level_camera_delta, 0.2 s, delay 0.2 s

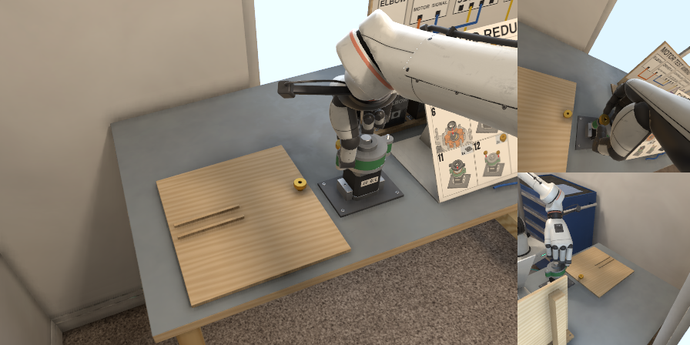R 120 514 613, 1 100 0, 10 0 99, 14, tips 24 41 154, 25 91 156, 9 61 105, -14 57 92, -31 56 83. Camera 635, -5 67 74, 100 7 0

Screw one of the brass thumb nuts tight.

R500499502501455501501t499501499m500500500r500500501l500500501
